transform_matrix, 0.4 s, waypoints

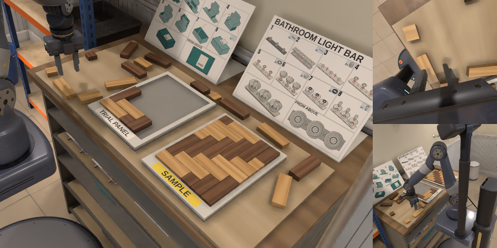R 359 168 80, 1 -1 -100, 98 -18 1, 42. Base. Camera -100 -798 741, 56 51 -65, 72 -69 8
matrix: 0.176 0.984 0.006 0.359 0.984 -0.176 -0.011 0.168 -0.009 0.008 -1.000 0.080; gripper: 0.042
base: 0.000 0.000 0.000

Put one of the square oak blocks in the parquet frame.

matrix: 0.226 0.974 0.005 0.345 0.974 -0.226 -0.007 0.275 -0.006 0.007 -1.000 0.064
